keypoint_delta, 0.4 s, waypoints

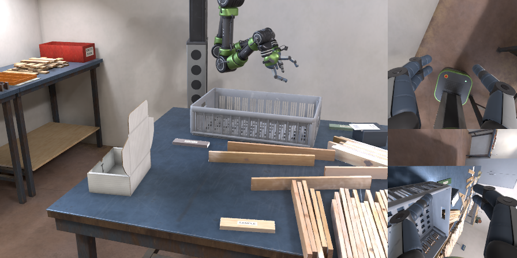R 497 460 2124, 83 53 -19, 53 -85 -3, 78, tips 0 -48 146, 12 47 147, -12 47 147. L 566 558 2698, 33 94 6, 9 4 -100, 78, tips 0 48 145, 12 -47 147, -12 -47 147. Base. Camera 717, 0 34 94, 100 1 0

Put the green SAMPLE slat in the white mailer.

R499500500498504500503496499t500500500i500500500m500500500 L498500500503499495502499504t500500500i500500500m500499500 B583484517
